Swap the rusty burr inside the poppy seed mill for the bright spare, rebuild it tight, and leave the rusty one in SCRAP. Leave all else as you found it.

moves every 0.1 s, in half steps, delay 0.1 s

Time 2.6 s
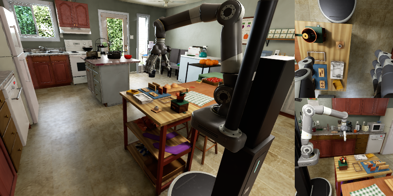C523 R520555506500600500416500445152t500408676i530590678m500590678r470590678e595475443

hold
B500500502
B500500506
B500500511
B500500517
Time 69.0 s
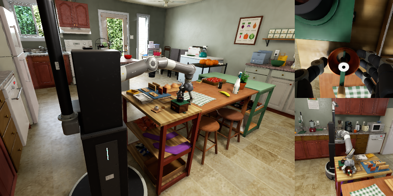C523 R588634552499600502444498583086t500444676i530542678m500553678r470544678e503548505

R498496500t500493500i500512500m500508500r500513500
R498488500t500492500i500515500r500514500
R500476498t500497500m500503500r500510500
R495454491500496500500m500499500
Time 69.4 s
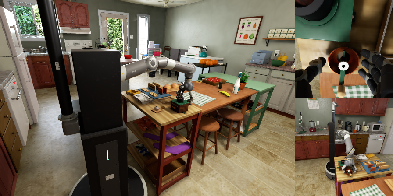C523 R588631552499600502444498583099t500438676i530556678m500560678r470557678e503546505

R490434483500492500500
R478422471500486500500t500501500e469422496
R470422458498482500500e458408492
R467422448498478500500
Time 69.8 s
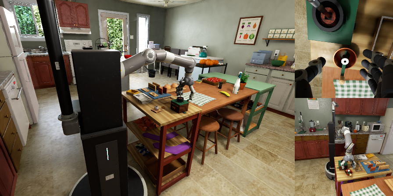C523 R584615546500600502436499577097t500439676i530558678m500559678r470558678e496529503

R464426442498476500500
R461432439498478500500
R460436441498478500500
R462450445498482500500
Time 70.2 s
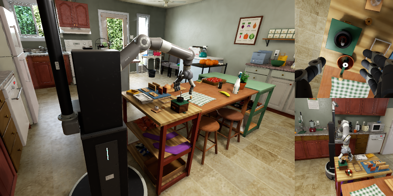C523 R576600533500600501423499564097t500439676i530558678m500559678r470558678e486509495

R467468450498488500500
R477492467498492502500
R490508483
R497510494498498500500
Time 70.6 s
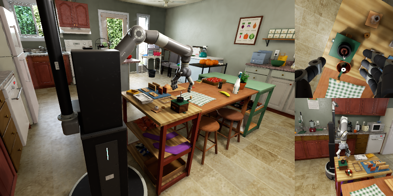C523 R570597525500600501419499559097t500439676i530558678m500559678r470558678e481502491

hold
hold
hold
R500502500
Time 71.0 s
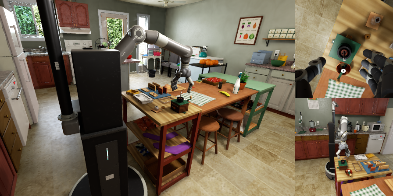C523 R570597525500600500419500558097t500439676i530558678m500559678r470558678e481502491

hold
R500506500t500508500i500491501m500492500r500492500
R500518500t500512500i500488501m500489500r500488500
R500538500t500505500i500496500m500496500r500496500
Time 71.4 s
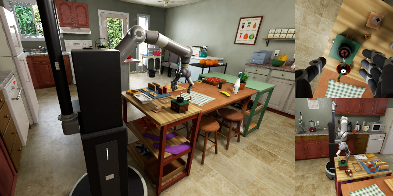C523 R570599525500600500419500558085t500444676i530552678m500553678r470552678e481502491

R500560498t500503500i500499500m500499500r500499500
R500568498t500502500i500497500m500497500r500497500
R500560500t500504500m500495500
R498542500t500503500i500499500m500499500r500498500
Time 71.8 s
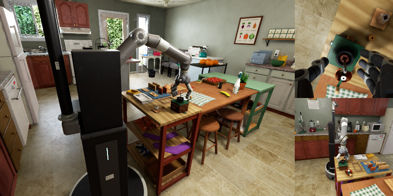C523 R571613525500600500419500558078t500448676i530548678m500549678r470548678e484506493

R498528500t500511499i500495499m500495499r500495499
R500516500t500503500i500498500m500498500r500498500
Rt500509499i500494499m500494499r500494499
Rt500497500i500501500m500501500r500501500
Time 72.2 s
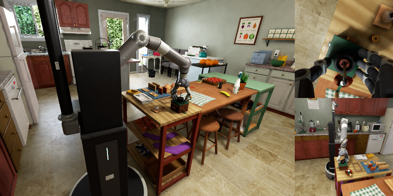C523 R570617525500600500419500558068t500454676i530545678m500545678r470545678e485507494

Rm500501500
hold
hold
Rt500509500i500491500m500491500r500491500
Rt500512500i500488500m500488500r500488500
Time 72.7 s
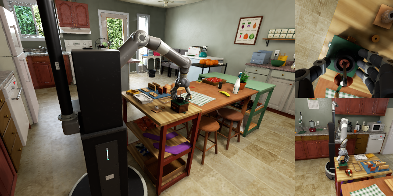C523 R570617525500600500419500558071t500452676i530546678m500546678r470546678e485507494

Rt500512500i500488500m500488500r500488500
Rt500512500i500488500m500488500r500488500
Rt500499500i500488500m500502500r500489500
Rt500501500i500498500m500499499r500498500
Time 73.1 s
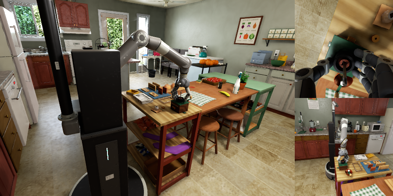C523 R570617525500600500419500558051t500462676i530531678m500537679r470531678e485507494

Rt500505499m500496499r500502500
Rt500510498i500502499m500493499r500502499
Rt500513497i500498499m500491499r500498499
hold
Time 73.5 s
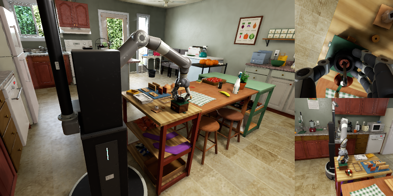C523 R570617525500600500419500558051t500463676i530530678m500538678r470530677e485507494

R500494500t500511497i500497499m500488498r500497499
R500486500i500497500r500497500
R500472500t500510498m500486497
R498454500
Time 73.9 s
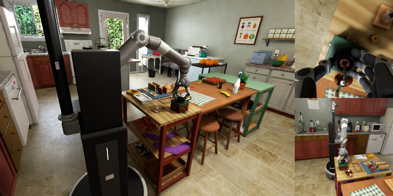C523 R571615525500600500419500558050t500466675i530526677m500539679r470527677e485506493

R500440500
R500438500
R500440500
R500440500
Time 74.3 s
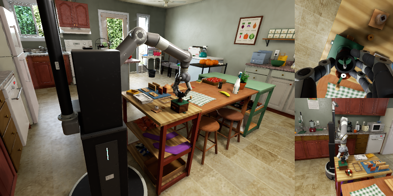C523 R570603525501600500419500558050t500466675i530525677m500539679r470526677e482502491

R495444495
R488452485
R472472472
R455496452
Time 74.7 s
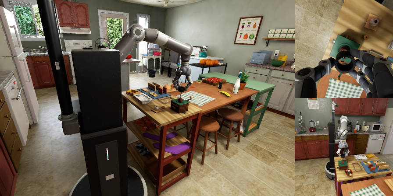C523 R569592523501600500419500558050t500466675i530525677m500539679r470526677e477497488

R444524441e456460476
R443548439
R451570448
R460582455
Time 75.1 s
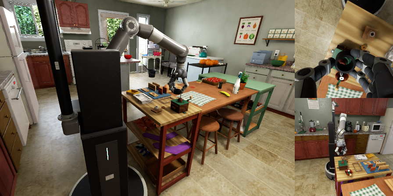C523 R557599510501600501419500558050t500466675i530525677m500539679r470526677e470490483

R467588464
R474592475
R484594484
R490590489
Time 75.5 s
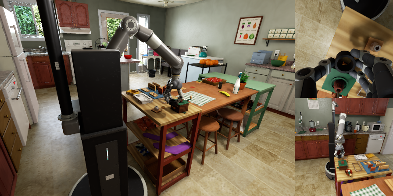C523 R550620503500600500419500558050t500466675i530525677m500539679r470526677e474493484

R495576493
R497556496
R498536500
R500522500
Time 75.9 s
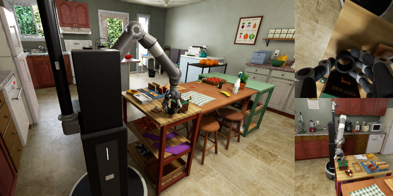C523 R549635502500600500419500558050t500466675i530525677m500539679r470526677e480498486

R500510500
hold
hold
Rt500505499m500493499
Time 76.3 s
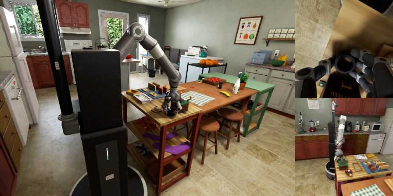C523 R549637502500600501419500558051t500465676i530525677m500539679r470526677e480499486

Rt500501500m500500501
R498500500t500499500i500502500m500501500r500502500
Rt500497500i500503500m500503500r500503500
R498498500t500496500i500505500m500503500r500505500
Rt500492500i500513501m500507500r500512501
R500492500t500491500i500515501r500514501
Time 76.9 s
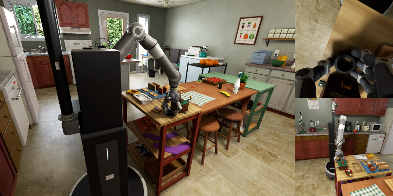C523 R549637502500600500419500558059t500461676i530531677m500543679r470531677e480499486

R500486500t500493500m500503499
R500470500m500498499r500507500
R500458500
R500462500
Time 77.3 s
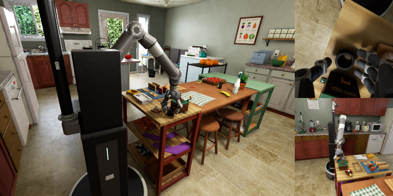C523 R549631502500600500419500558067t500455676i530543678m500545678r470543678e477496485

R500476500i500501500
R500490500m500499500
hold
hold
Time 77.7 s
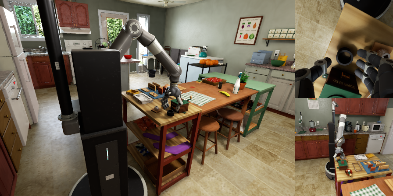C523 R549628502500600500419500558066t500454676i530543678m500544678r470543678e476494484

Rt500498501i500505501m500502501r500504501
Rt500486504i500519502m500513503r500521502
R500498500t500469504i500554495m500529503r500546499
Rt500460500i500562488m500535501r500565486
Rt500466497i500556479m500533497r500557479
